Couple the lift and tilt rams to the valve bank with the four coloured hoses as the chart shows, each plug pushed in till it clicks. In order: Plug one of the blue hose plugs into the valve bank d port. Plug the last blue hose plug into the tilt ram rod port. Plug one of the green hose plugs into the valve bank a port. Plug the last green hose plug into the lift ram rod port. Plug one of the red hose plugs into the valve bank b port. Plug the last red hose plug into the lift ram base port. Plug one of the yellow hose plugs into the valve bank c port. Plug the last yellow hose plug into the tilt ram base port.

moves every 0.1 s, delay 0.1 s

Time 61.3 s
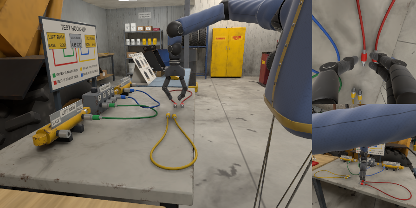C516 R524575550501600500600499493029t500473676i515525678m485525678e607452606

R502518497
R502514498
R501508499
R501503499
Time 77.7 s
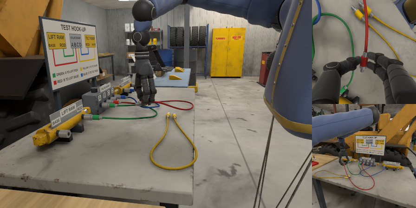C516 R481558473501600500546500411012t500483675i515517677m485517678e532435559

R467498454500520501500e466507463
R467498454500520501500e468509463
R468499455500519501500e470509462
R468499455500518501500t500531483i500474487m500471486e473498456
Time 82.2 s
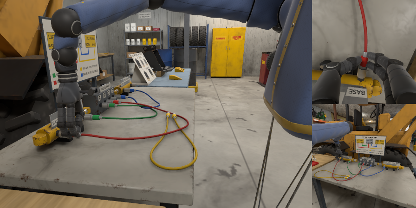C516 R426571428500600500493500400012t500483675i515516677m485517678e498449501

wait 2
R502498498t500517492i500487495m500485494
Rt500499500i500499500m500499500
Rt500499500i500501500m500501500
R502496499t500498500i500503500m500503500
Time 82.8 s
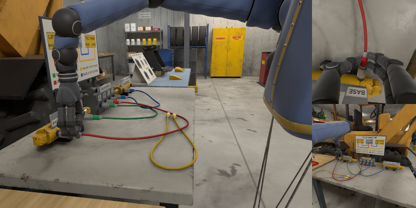C516 R426571427499600500493500400013t500481675i515517677m485517678e498448501

R503489499t500498500i500504500m500504500
R505480500t500498500
R514471505500501503500t500498500i500503500m500504500
R522466512499504506500t500497501i500503501e517476535
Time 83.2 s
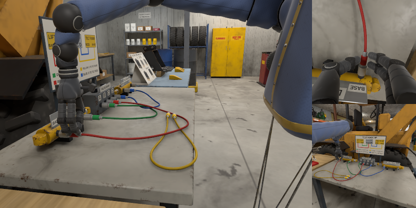C516 R427566428500600500493500400020t500479675i515521677m485521678e499445502

R529473520497508511500e525474550
R534483525496511516500t500497501
R536491527495513518500i500501500
R536495528493517520500
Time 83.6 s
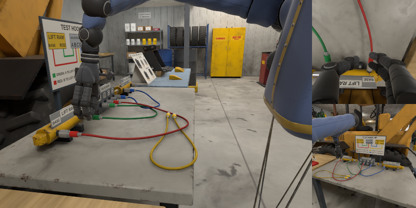C516 R439556436482598497483494402025t500476676i515523678m485524678e510434523

R538499529491521522500e533509560
R539500530489523521500e532512553
R541500532488524517500e530515547
R544500535487526511500e530512543
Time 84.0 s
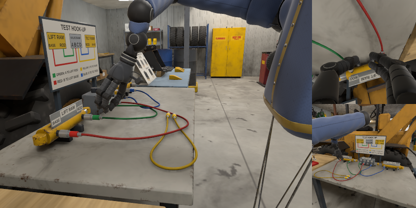C516 R456555452448585495457468416027t500475677i515524678m485524678e527438554

R545500537486527504500e530506537
R544500539487527497500e530499531
R542499538488527491500e530493527
R539498535489526485500e530491523
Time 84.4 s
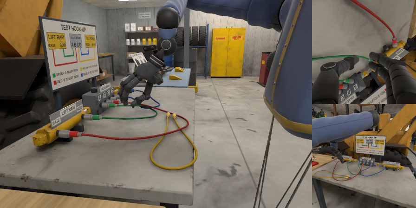C516 R473555467442582499433452443027t500475677i515524678m485524678e536439565

R536499533491526480500e528490521
R534500532492525478500e527492519
R534502532493524477500e527490517
R536505535494522476500e528495518
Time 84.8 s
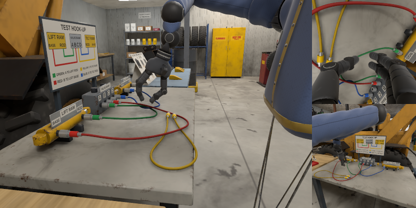C516 R492555484469595503406469486027t500475677i515524678m485524678e552433576

R536511535495519478500e526507520
R533518531496513482500e522516520
R527522524498508488500
R518519515500504494500
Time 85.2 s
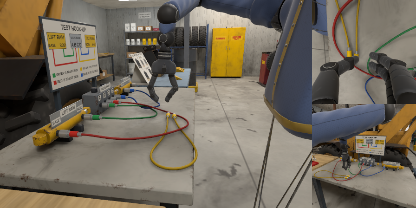C516 R506561498495600501401495510027t500475677i515524678m485524678e560436583

R511513508500501497500
R505505502
hold
hold
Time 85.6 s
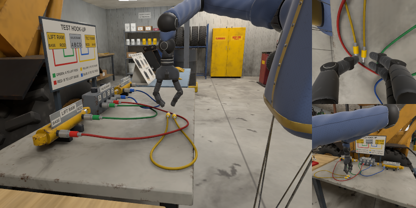C516 R511567503500600500401500514027t500475677i515524678m485524678e564441587

R499502495t500499500i500501500m500501500
R497507490
R495511484
R495515481
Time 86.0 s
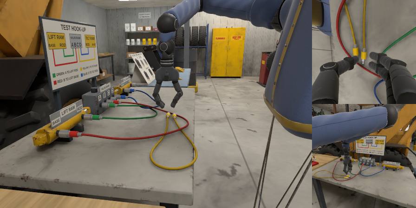C516 R511569501501600500401501513028t500474677i515524678m485525678e561442585

R495519482e479511489
R497521486e483512491
R499518492
R501514497
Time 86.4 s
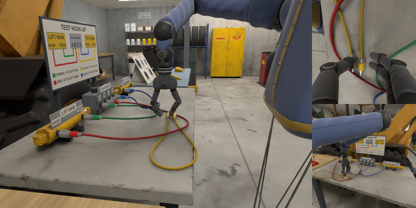C516 R508578494501600500401501513029t500474677i515525678m485525678e551446580

R502507501
R502501504
R504500508
R505500511
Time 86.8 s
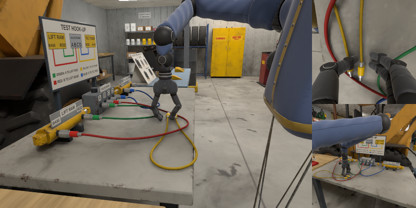C516 R509582495500600500401500513028t500474677i515524678m485525678e552449582

R505499513i500501500
R505499513
R504499510
R503499506
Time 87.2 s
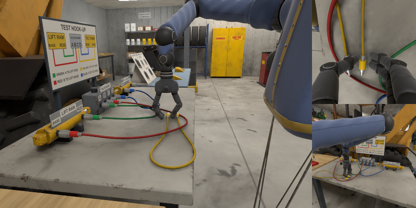C516 R510582500500600500401500513028t500474677i515525678m485524678e556450585

R502499502m500501500
Rt500499500
hold
hold
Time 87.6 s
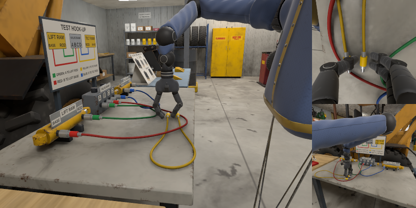C516 R511582502500600500401500513029t500474676i515525678m485525678e558450586

Rm500501501
hold
Rm500501501
hold
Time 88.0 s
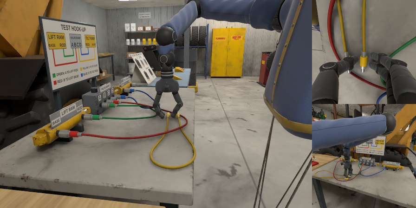C516 R511582502500600500401500513029t500473676i515525678m485525678e558450586

Rt500503500i500496500m500496500
Rt500504500m500495500
R501500499t500504500i500495500m500494500
Rt500504500i500495500m500495500
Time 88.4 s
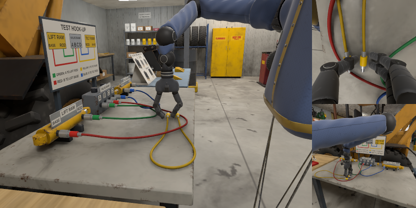C516 R511582502500600500401500513024t500476676i515523678m485523678e558450586

Rt500504500i500495500m500495500
Rt500504500i500495500m500495500
Rt500499500i500495500m500500499
Rt500507497i500496498m500495498
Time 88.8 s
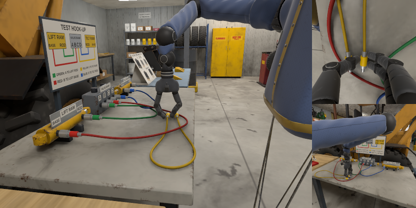C516 R511581502500600500401500513017t500479677i515518678m485519679e558450586

Rt500521491i500486494m500484494
Rt500533483i500477489m500475489
Ri500477489m500475489
Rt500525487i500480491m500479491
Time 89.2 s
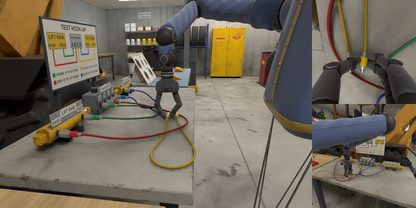C516 R511582502500600500401500513012t500482676i515516677m485517677e558450586

Rt500523489i500482492m500481492
hold
hold
R500491500e503492499
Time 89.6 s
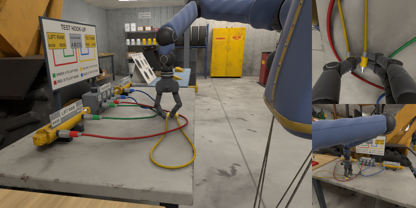C516 R511582502500600500401500513012t500482676i515516677m485517677e558450586

R499482500e506487500
R497473501500498501500t500525488i500481492m500479492
R495466504501494500500t500526487i500479491m500478491
R490462510501486500500t500529484i500477489m500475489
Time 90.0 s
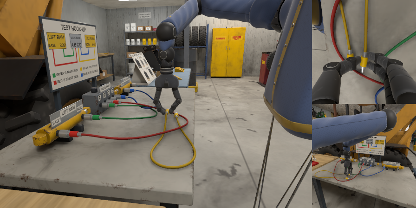C516 R510573503500600500401500511012t500482676i515516677m485517677e562443586

R483462515500479500500t500533482i500474488m500473487e516478502
R479471519500476499500
R476481521500474499500t500532482
R475491523500473500500
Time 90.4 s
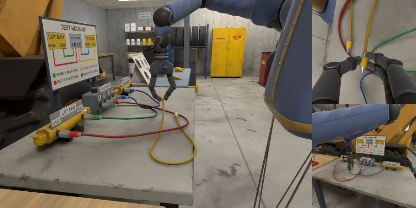C516 R502559510500600500402500479012t500482675i515516677m485517677e567436587

R475495524500473500500e503498501
R475497524500473500500e500497499
R474497524501473501500e498498498
R475499524501473501500e496498497
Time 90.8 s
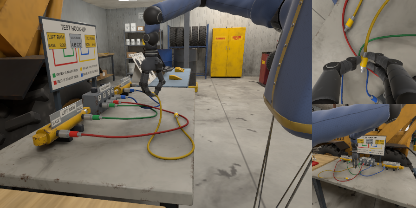C516 R492558520501600499416500446012t500482675i515516677m485517677e567435587

R475499524500473501500
R475499524500473501500
R475501523501473500500
R473503523501474500500e487499492
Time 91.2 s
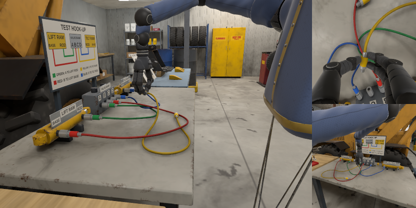C516 R479558532500600499450500414012t500482675i515516677m485517677e564434584

R472507523501475501500e486503493
R470515522500477501500e484521498
R469523521500481501500e480527497
R471524516501489501500
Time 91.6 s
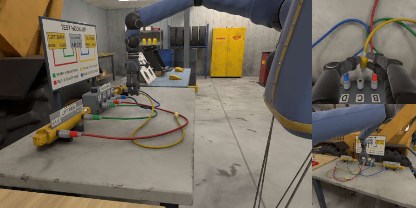C516 R465564542501600499484500401012t500482675i515516677m485517677e557439582

R475518510501496501500
R480509505501499501500
R485502502
R493499500
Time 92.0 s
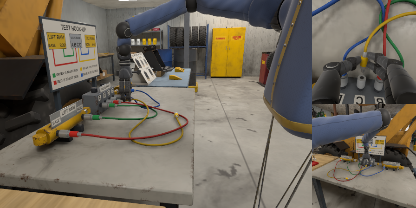C516 R455571547501600500491500400012t500482675i515516677m485517677e550443579

hold
hold
hold
R500498498
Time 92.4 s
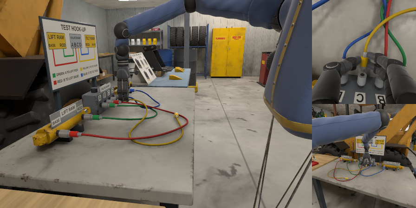C516 R453571547500600500491500400012t500482675i515516677m485517677e549443578

R498498498
R497498498
R496498499
R496498499
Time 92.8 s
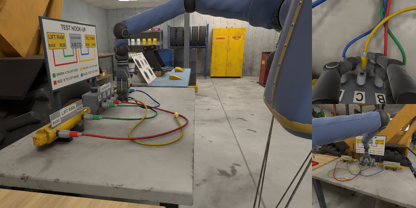C516 R452571547500600500491500400012t500482675i515516677m485517677e548443577

R496498499
R497498500
R497498500
R496498500
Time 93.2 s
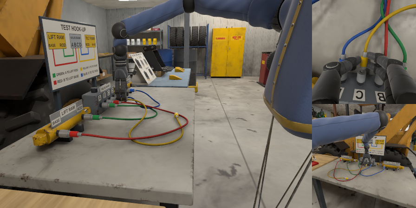C516 R450571547500600500491500400012t500482675i515516677m485517677e547444576

R496498499
R496498499
hold
hold
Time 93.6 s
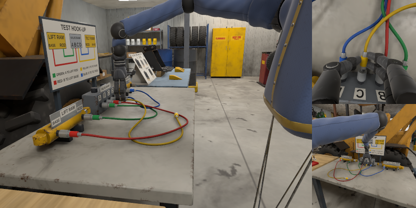C516 R449571548501600500490500400012t500482675i515516677m485517677e546444575

hold
R495498499
R492498500
R491498500
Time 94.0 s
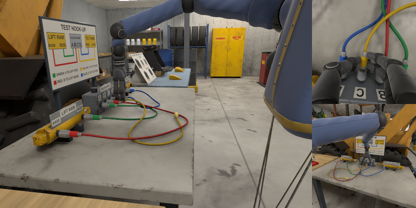C516 R448571548501600500490500400012t500482675i515516677m485517677e545444575

R491497500
R490498500
R490498500
R493498500
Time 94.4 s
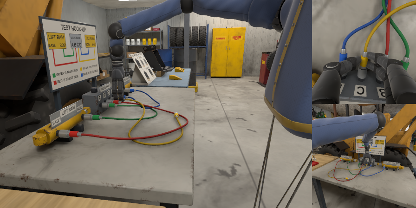C516 R446571548501600500490500400012t500482675i515516677m485517677e543445573

hold
hold
R497498499e500498499
R500498499
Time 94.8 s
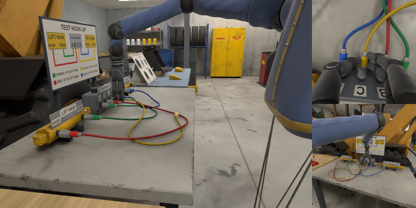C516 R446571548501600500491500400012t500482675i515516677m485517677e543444573

R502497498500501501500
R503497498
hold
hold
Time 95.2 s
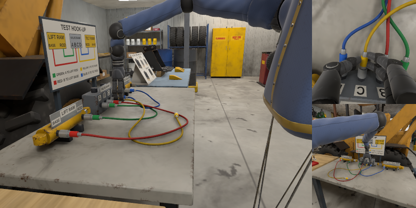C516 R447571548500600500490500401012t500482675i515516677m485517677e544444574

Rt500517493i500487495m500486495
Rt500500499i500499500m500499500
Rt500499500i500501500m500501500
R502496499t500498500i500503500m500503500
R503489499t500497500i500504500m500504500
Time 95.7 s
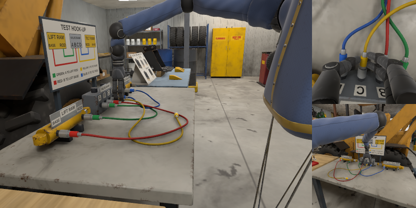C516 R447571548500600500490500401016t500480676i515517678m485519678e545443574

R506480497
R514470492502502503500i500504500
R523466487503505507500t500498500i500503500m500502500
R533472482505510514500t500498501i500503500e544489526
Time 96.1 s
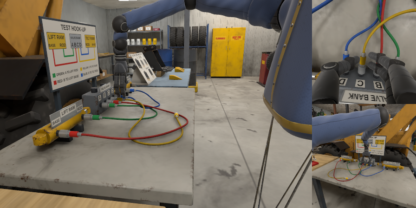C516 R453560545495600503486502401023t500477676i515522678m485522678e554438579

R538482477506515519500e549496529
R538491476504519521500m500501500e544505527
R536496476501522522500e537511523
R536498474497523521500e531513519
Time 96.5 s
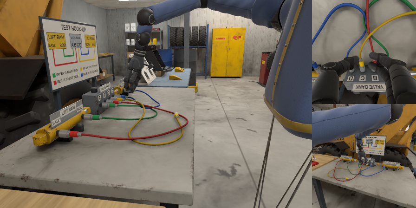C516 R467555537469594513463501407026t500475677i515524678m485523678e569436588

R539500473494524519500e523513514
R541499473490526514500e515507508
R542499472487527507500
R540499472484527500500
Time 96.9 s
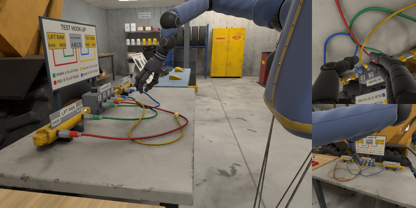C516 R484555527453586518433478429026t500475677i515524678m485524678e578439594

R538500474483526494500
R535501476483525489500e499493497
R534502476484525485500e497491497
R534505476486524483500e493496496
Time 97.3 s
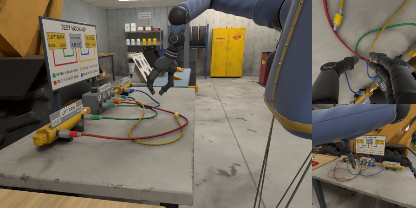C516 R501556516467594512410472467026t500475677i515524678m485524678e577437593

R535509476488523481500e490503497
R534515476490519482500e488508497
R531521479493513485500e487511497
R524521484496507490500e489514499
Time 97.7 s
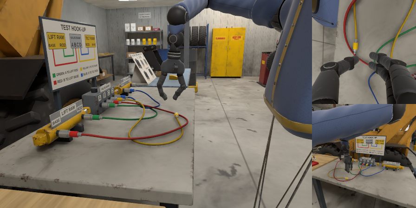C516 R516562506493600503400493500026t500475677i515524678m485524678e572437590

R515516489498503495500
R508509493
R503502497
hold
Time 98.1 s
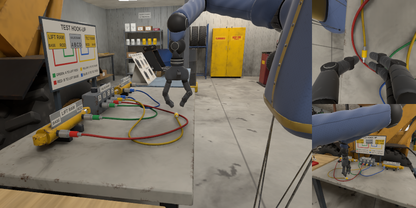C516 R522568502500600500400500505026t500475677i515524678m485524678e568441589

hold
R500502496t500499500i500501500m500501500
R499507492
R497512489
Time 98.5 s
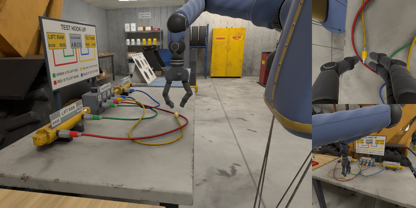C516 R522569501500600500400500505027t500475677i515524678m485524678e567441589

R497516487t500499500
R498519488
R499519492e489512496
R501517495
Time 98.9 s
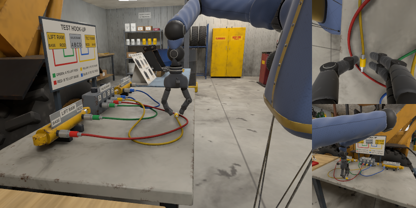C516 R521578497500600500400500505029t500474677i515525678m485525678e558447585

R501512498
R502505501
R502500504
R502499507
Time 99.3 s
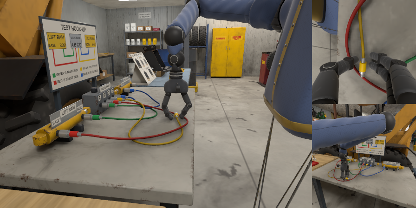C516 R521582497500600500400500504028t500474677i515525678m485524678e558449586

R502499509
R502499508
R502499505
hold
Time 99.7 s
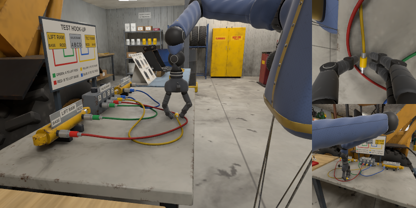C516 R521582501500600500400500504028t500474677i515525678m485524678e562450588

hold
Rm500501500
hold
Rm500501501
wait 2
Rt500505500i500496500m500495500
hold
Rt500505500i500496500m500494500
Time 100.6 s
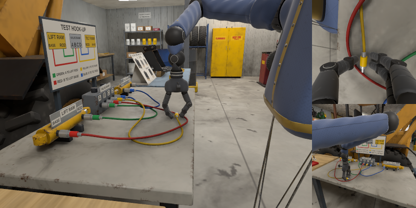C516 R521582501500600500400500504025t500476677i515523678m485523678e562450588

Rt500505500i500496500m500495500
Rt500505500i500496500m500495500
Rt500499500i500496500m500499500
Rt500499499i500495500
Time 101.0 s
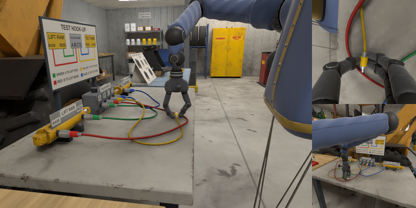C516 R521582501500600500400500504017t500480677i515519678m485520679e562450588

Rt500508497i500496499m500494498
Rt500523491i500488495m500484494
Rt500533484i500479490m500475489
Ri500478489m500475489
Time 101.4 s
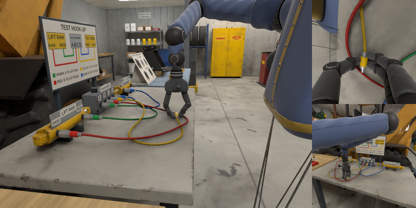C516 R521582501500600500400500504014t500481676i515517678m485519678e562450588

Rt500526487i500480491m500477490
Rt500526487m500476490
Rt500527487i500479491
Rt500528486m500475490
R500495500t500529485i500478490m500474489
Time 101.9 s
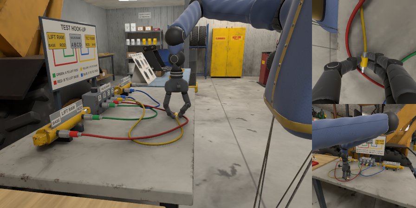C516 R522582501500600500400500504012t500483676i515516678m485519678e562450588

R500487501
R500477502500499499500t500530484i500477489m500474488e512486504
R499468504m500473488e516480504
R497462512500498500500t500534481i500474487m500470486e526480508
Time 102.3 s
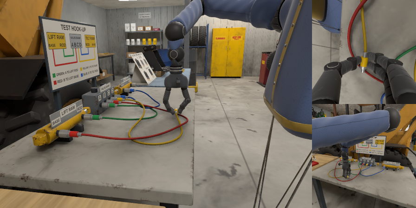C516 R521575502500600500400500504012t500483676i515516678m485518678e564446589

R494459523500495500500e535482512
R492466534500492500500e539488514
R489478544500490499500e539498516
R487489551500487499500e536505515
